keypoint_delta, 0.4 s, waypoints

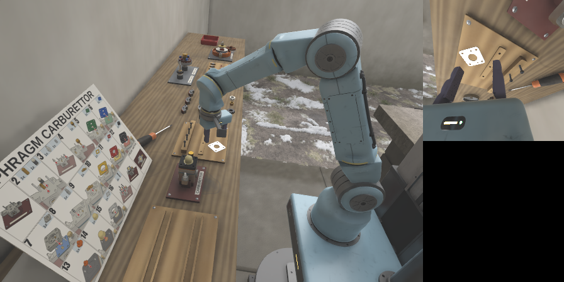R 30 499 674, -1 100 0, -82 -1 -57, 57. Camera 579, 5 60 80, 100 -8 0

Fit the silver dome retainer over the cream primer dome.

R515530531500500503504501497
